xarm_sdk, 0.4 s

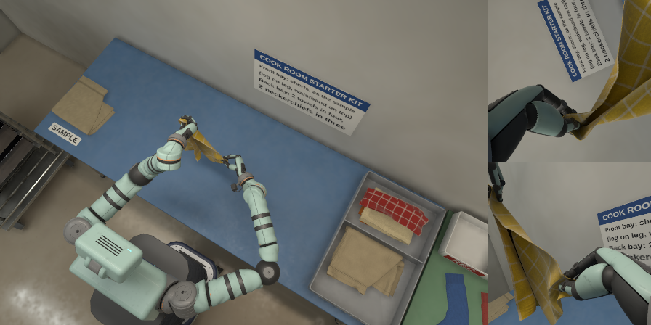R 575 -74 375, -11 91 -39, 95 22 24, 0, tips 14 38 104, 18 44 106, 3 36 104. L 583 78 570, 52 73 -44, -83 55 -6, 0, tips 13 -38 104, 19 -42 105, 4 -36 104. Base. Camera 203 -425 1707, 28 19 -94, 51 -86 -2
right.set_servo_cartesian([575.0, -74.4, 375.3, 148.4, -62.9, 131.7])
right.set_gripper_position(0)
right.move_thumb(14.2, 38.4, 103.6)
right.move_index(18.3, 43.9, 106.0)
right.move_middle(3.4, 36.3, 104.3)
left.set_servo_cartesian([582.6, 78.2, 569.6, -172.2, 63.6, -116.5])
left.set_gripper_position(0)
left.move_thumb(13.4, -38.4, 103.9)
left.move_index(19.2, -42.0, 105.5)
left.move_middle(3.7, -35.8, 104.0)
base.move(0.0, 0.0, 0.0)

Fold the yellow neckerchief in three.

right.set_servo_cartesian([568.8, -97.2, 385.2, 154.4, -52.5, 130.0])
right.move_thumb(18.3, 69.4, 83.3)
right.move_index(15.3, 19.3, 92.2)
right.move_middle(5.1, 26.3, 97.7)
left.set_servo_cartesian([584.5, 86.4, 549.6, -168.2, 53.7, -112.1])
left.move_thumb(18.3, -70.8, 82.8)
left.move_index(14.3, -17.0, 90.5)
left.move_middle(5.3, -26.0, 97.3)
base.move(0.0, 0.2, 0.0)
